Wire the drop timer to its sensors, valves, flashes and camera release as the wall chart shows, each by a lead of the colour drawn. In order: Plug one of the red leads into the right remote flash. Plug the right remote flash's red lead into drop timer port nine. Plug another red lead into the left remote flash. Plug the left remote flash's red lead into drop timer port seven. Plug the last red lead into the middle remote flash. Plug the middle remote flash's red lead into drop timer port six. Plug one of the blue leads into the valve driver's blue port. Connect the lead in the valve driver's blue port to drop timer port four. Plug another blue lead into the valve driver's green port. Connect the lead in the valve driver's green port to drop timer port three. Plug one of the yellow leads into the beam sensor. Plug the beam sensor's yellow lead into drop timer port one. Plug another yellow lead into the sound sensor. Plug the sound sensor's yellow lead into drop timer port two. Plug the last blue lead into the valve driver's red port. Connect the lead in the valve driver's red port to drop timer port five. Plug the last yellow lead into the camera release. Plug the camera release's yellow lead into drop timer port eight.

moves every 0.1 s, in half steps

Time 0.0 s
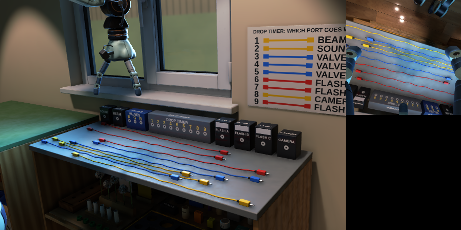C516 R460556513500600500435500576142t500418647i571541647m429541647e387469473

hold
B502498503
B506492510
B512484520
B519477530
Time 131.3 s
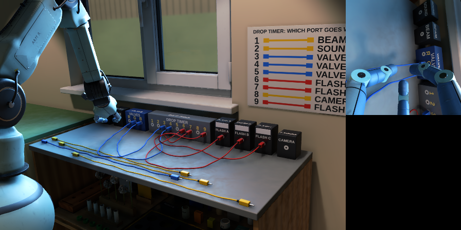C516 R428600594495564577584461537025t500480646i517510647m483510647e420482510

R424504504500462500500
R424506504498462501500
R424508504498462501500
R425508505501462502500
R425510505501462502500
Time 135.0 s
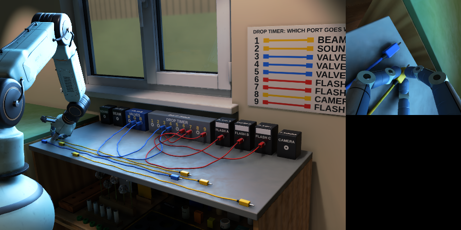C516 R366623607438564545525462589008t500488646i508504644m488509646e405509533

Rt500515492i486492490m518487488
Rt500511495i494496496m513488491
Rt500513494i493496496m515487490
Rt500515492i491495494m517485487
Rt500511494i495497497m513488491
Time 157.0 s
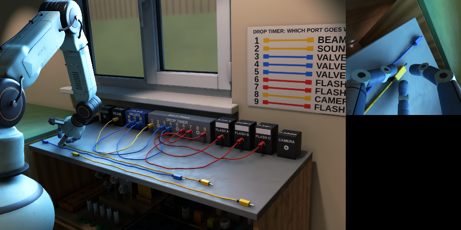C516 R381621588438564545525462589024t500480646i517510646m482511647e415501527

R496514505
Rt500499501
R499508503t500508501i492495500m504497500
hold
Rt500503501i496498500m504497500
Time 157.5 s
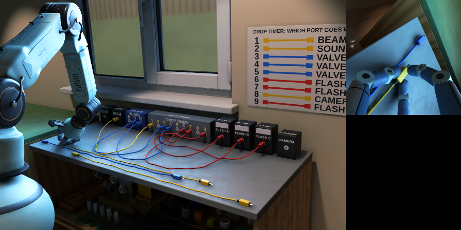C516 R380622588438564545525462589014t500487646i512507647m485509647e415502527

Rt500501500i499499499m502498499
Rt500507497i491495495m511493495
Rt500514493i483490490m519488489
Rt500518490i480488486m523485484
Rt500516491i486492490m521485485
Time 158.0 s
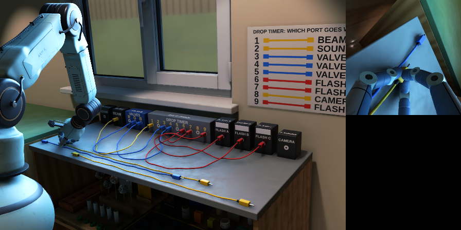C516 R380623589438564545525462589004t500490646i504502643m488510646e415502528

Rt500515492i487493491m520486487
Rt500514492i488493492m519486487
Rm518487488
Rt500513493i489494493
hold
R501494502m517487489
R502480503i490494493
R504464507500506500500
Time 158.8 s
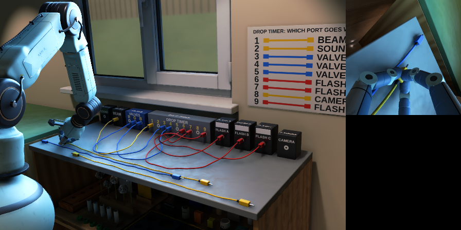C516 R380621589438564545525462589004t500490646i503502642m488510646e414501527

R507452515501516502500t500512493i492495494m516488489
R510450522501524502500
R511456531501532502500
R509464537501536502500
R511472543503536501500
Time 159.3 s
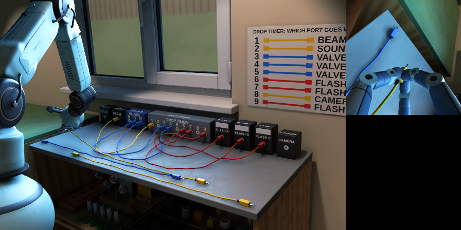C516 R383609596450563559546462580004t500490646i503502642m488510646e411491521

R512478545503536501500
R511482547504538502500
R511486547504538502500
R512490549503538501500
R511494550503536501500
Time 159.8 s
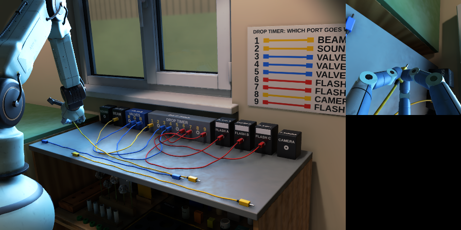C516 R387604609472561574571461559004t500490646i503501642m488510646e405490522

R511496550503538501500
R512500552504538500500
R512502552504538500500
R514504551503538498500
R514506551502538499500
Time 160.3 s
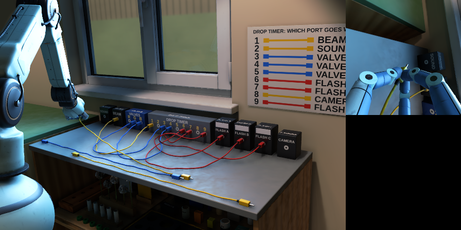C516 R392604623499559581587460530004t500490646i503501642m488510646e398494526

R512506552504538500500
R514510551503538498500
R514512551503536498500
R514514551503536498500
R515516550503538498500
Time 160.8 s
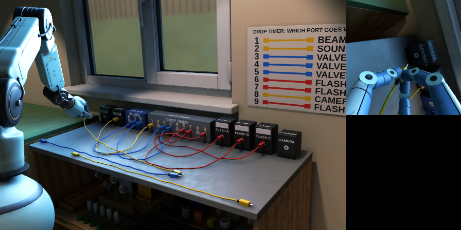C516 R397607637526557578591459499003t500490646i503501642m488510646e390505533

R514518548503538498500
R516522547503536498500
R519524545503530498500
R518524539501522497500
R516520528
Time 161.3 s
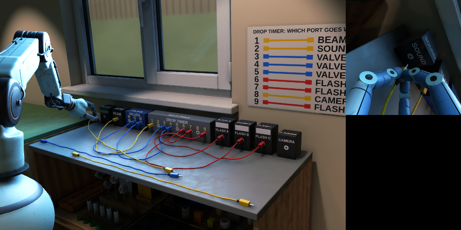C516 R402613649549555568587459472003t500490646i503501642m488510646e384523540

R511514517502504499500
R507506507
hold
hold
hold
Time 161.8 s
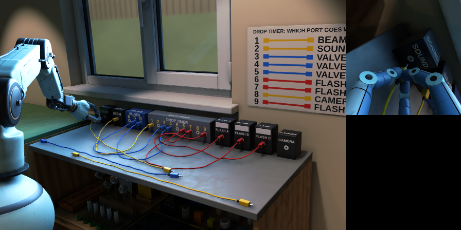C516 R404615651550554567586458470003t500490646i503501642m488510646e384528541

R499498506502504499500t500516491i488494491m520485486
R497498509502508499500i487493491m521484485
R497500509502510499500
R500500507502508499500
hold
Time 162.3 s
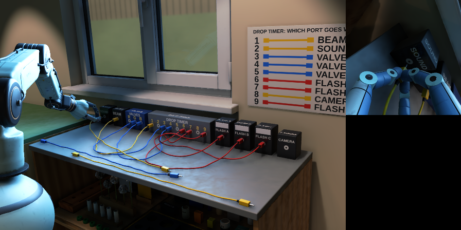C516 R403614653555553565583458464003t500490646i502501642m488510646e382532541

R501500502
hold
hold
R501500502502500496500
R502500503506500494500
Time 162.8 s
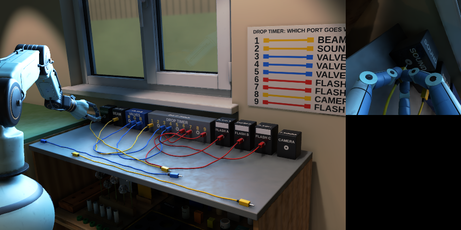C516 R404614653555551565583457464003t500490646i502501642m488510646e382533541

R504500507
R507500507
R508500509
R509500511
R510502512
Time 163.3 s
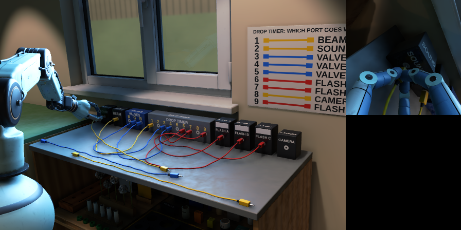C516 R405614655556550566582457463003t500490646i502501642m488509646e382535542

R511502514
R512502516
R512500516
R514502517502500499500
R515502516i490494493m522485485
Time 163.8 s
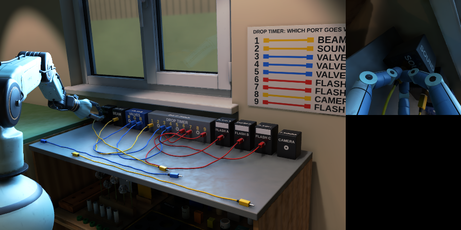C516 R407614657556550566582457463002t500490646i501501641m487509646e383539542

Ri488493491
hold
hold
R506502506t500509496i494497496m512492494
R503502501t500501500i500500501m501500500
R502502499t500498500i502501500m498501500
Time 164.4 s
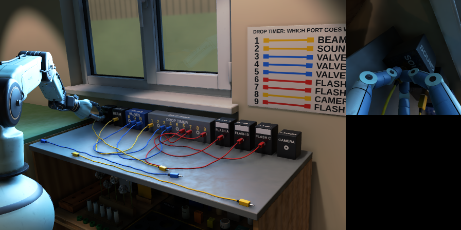C516 R407614657556550566582457463004t500489646i502501642m487510647e383538542

R501500497t500496500i504502500m496501500
R495490489t500492500i510506502m494502500
R492478477500502500500t500492500i512507504m495502500
R495466456498508501500t500494500i511506504m499500500
R506462435498516501500t500498500i507504503
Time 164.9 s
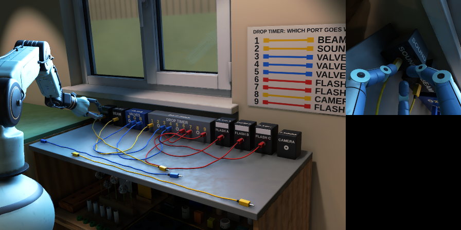C516 R406609650558550564581457460023t500479646i514508645m482512647e383529541

R518464417497524502500i504503502
R528470406497532502500
R535476404497536502500i502501501m500499500
R542482402495536503500
R546486401495536503500
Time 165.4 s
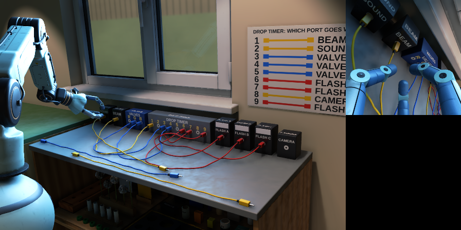C516 R415602624572553544568458440025t500479646i517510647m482510647e383511535

R549488399498536504500
R550492404498536504500
R551494405495536503500
R554498406495536503500
R555498405498536504500
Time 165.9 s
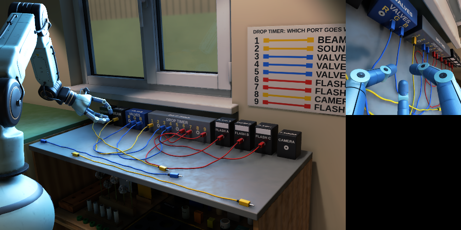C516 R428600597580556520548459422025t500479646i518510647m482510647e388500530

R555500405498534504500
R556502407498534504500
R558504408499536503500
R558506408499536503500
R559508407499536506500
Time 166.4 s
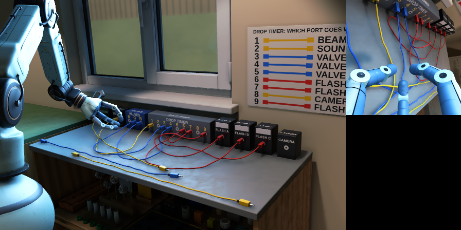C516 R443601571581559495523460411025t500479646i518510647m482510647e397494526

R560508409499534506500
R560510409499534503500
R560512412499534503500
R561514411500534504500
R561518413500534504500
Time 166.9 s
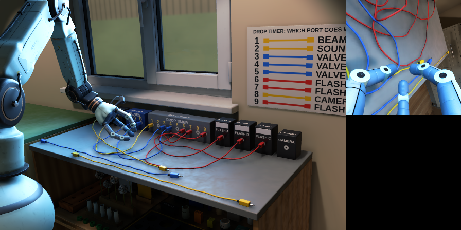C516 R459605546573562471497461408025t500479646i518510647m482510647e408490521

R564520414500534504500
R563524417501534502500
R556526428501528502500
R549528440501522502500
R533526460
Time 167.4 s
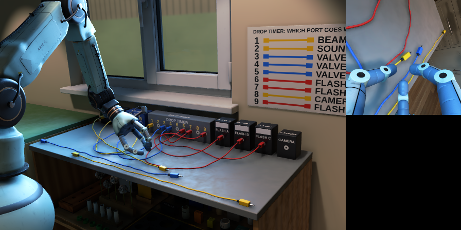C516 R473611526562564454474462411025t500479646i518510647m482510647e421493519

R523522476500504500500
R510512489
hold
hold
hold
R510504494500502500500
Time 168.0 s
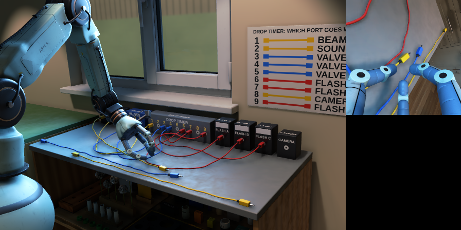C516 R475614523561564454474462411025t500479646i518510647m482510647e424494519

R524508485500504500500
R539518475501510502500
R545526471501514502500
R539528475500512500500
R524528482
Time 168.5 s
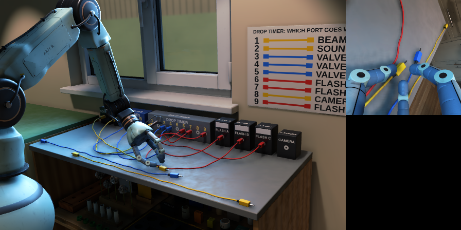C516 R484619517557565449466462414025t500479646i518510647m482510647e432499518

R512522490
R506516494
R503508498
hold
Rt500508501i495497500m504497500
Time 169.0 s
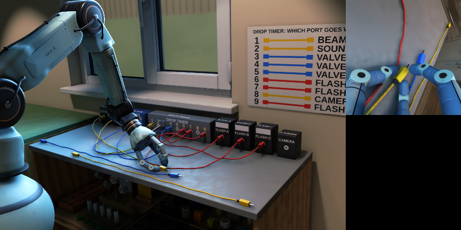C516 R486622516557565449466462414023t500482645i518510647m483511647e433502519

hold
Rt500503501i495497500m504497500
Rt500498501i495497500m500499500
Rt500504498i494497497m506495497
Rt500511495i487493492m514490492
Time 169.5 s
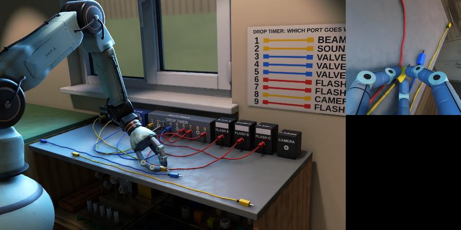C516 R486622516557565449466462414010t500488646i509505645m487509647e434502519

Rt500517491i481489486m522486486
Rt500517491i484491488m522485485
Rt500515492i488493492m519486487
Rt500516491i487492491m521485485
hold
Ri488493492m520485486
Rt500515492
R498494501
